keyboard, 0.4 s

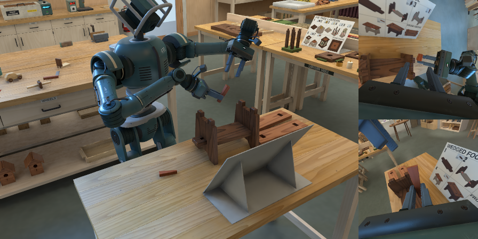R 148 550 1227, 85 50 13, 15 0 -99, 14. L 208 461 1275, -38 78 -49, -85 -50 -14, 45. Base. Camera 1726, -2 47 88, 100 4 0

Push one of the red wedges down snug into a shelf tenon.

R> x14 L> a13 f21 s13
